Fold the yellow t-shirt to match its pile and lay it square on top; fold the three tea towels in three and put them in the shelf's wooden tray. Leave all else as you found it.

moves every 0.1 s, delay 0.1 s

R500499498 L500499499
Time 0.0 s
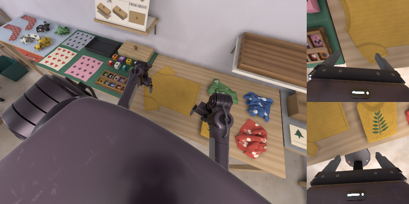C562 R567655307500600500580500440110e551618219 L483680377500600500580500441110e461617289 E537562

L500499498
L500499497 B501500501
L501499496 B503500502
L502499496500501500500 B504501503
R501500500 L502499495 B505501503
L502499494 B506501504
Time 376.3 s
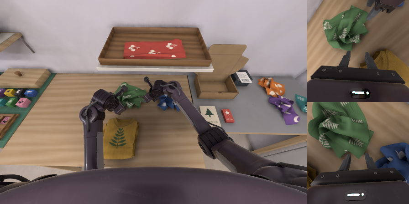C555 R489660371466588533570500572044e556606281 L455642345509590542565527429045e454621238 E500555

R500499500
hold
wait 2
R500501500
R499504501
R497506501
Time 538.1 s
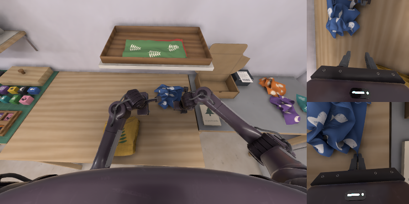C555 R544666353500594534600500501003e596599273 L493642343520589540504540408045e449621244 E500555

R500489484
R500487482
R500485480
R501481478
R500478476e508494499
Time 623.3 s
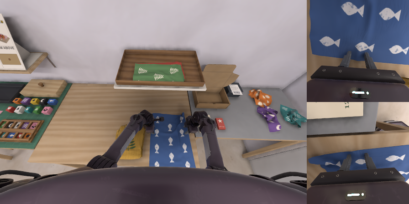C555 R559706333481598500501500400041e557620251 L500706333521598500499500400041e454617258 E500555

hold
hold
hold
hold
hold
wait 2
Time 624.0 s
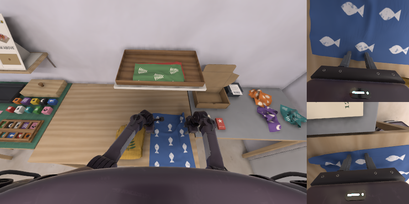C555 R559706333481598500501500400041e557620251 L500706333521598500499500400041e454617258 E500555

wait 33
R500500499500500500495 L499501498500500500495
hold
hold
hold
L499500499500500500497
R500500499500500500497
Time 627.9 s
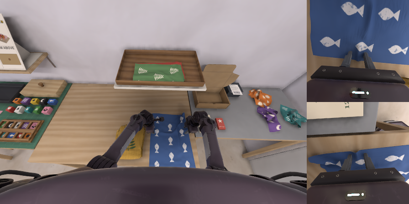C555 R559706333481598500501500400036e557620251 L501706333521598500499500400033e454617258 E500555

hold
hold
R499500499500500500497 L499501499500500500497
hold
hold
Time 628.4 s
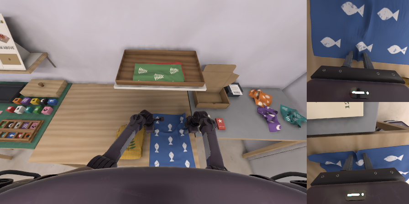C555 R559706333481598500501500400031e557620251 L500706333520598500499500400030e454617259 E500555

hold
R500500499500500500495 L499500499500500500495
hold
hold
hold
R499500499500500500495 L499501499500500500495
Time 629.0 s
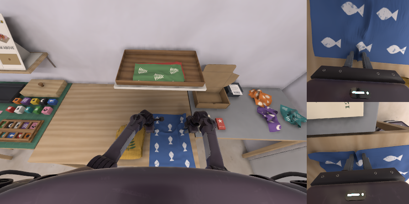C555 R559706333480598500501500400026e557620251 L500706333520598500499500400026e454617258 E500555

hold
hold
hold
hold
hold
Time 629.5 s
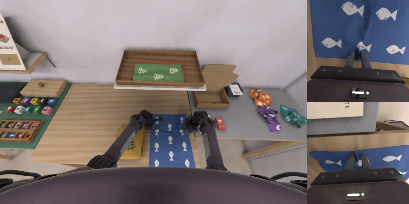C555 R559706333480598500501500400021e557620251 L500706333520598500499500400021e454617259 E500555

hold
hold
hold
hold
hold
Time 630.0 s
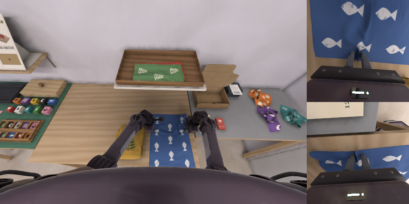C555 R559706333480598500501500400021e557620251 L500706333520598500499500400021e454617259 E500555

hold
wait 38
R500500499500500500495 L499500499501500500495
hold
hold
hold
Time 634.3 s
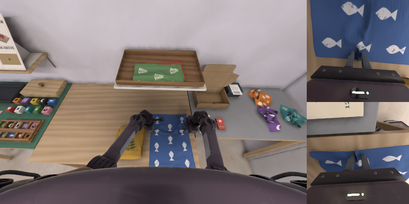C555 R559706333480598500501500400016e557620251 L500706333520598501499501400020e454617258 E500555

L499501499500500500497
hold
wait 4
L500500498500500500503
hold
hold
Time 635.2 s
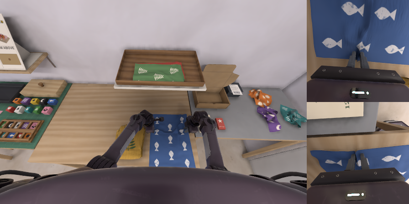C555 R559706333480598500501500400016e557620251 L500706333520598500499501400013e454617258 E500555

L499501499
L499501499500500499497
hold
hold
L499501499500500500509
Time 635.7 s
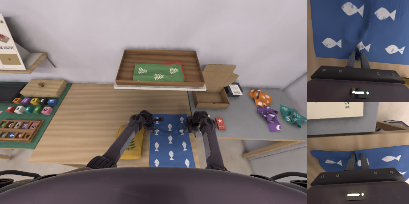C555 R559706333480598500501500400016e557620251 L500706333521598500499501400016e454618258 E500555

hold
hold
hold
hold
hold
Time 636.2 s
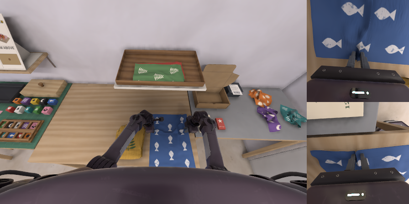C555 R559706333480598500501500400016e557620251 L500706333521598500499501400015e454617258 E500555

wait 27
R499500499500500500495 L499501499500500500495
hold
hold
hold
hold
R499500499500500500497
hold
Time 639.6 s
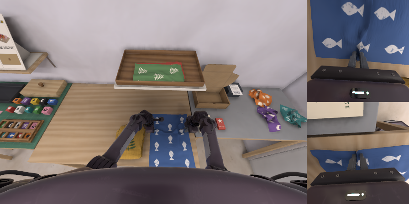C555 R559706333480598500501500400006e557620251 L500706333521598500499501400010e454617258 E500555

R500500499500500500504
hold
hold
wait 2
R499500499500500500497 L499501499500499500497
hold
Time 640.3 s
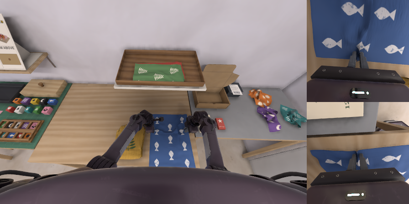C555 R559706333480598500501500400010e557620251 L500706333521598500499501400010e454617258 E500555

hold
hold
R499500499500500500505
hold
R500500499500500500495 L500501499500500500495
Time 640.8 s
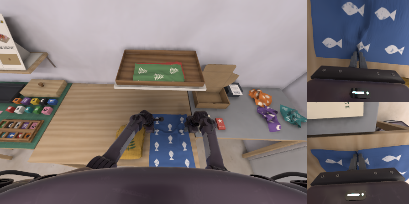C555 R559706333480598500501500400005e557620251 L500706333521598500500501400005e454617258 E500555

hold
hold
hold
hold
hold
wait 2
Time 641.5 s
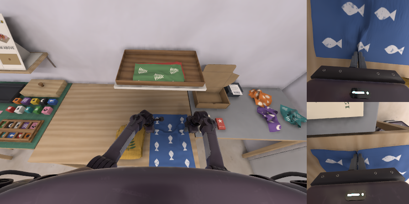C555 R559706333480598500501500400002e557620251 L500706333521598500500500400002e454617258 E500555

hold
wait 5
Re494500500
Re489500499
Re489500500 L499500499
R499498499500500499500 L499498499
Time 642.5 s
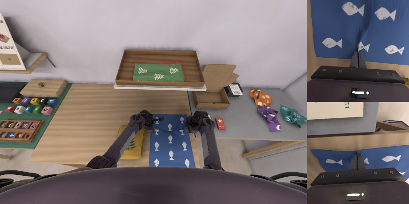C555 R559706333480598500501500400002e554620251 L500706333521598500500500400002e454617258 E500555

R499495499501500499500 L499495499500500501500
R500491499501500499500 L500491499
R499489499501500499500 L500489499501499501500
R499488499 L499489499
R499488499501500499500 L499488499
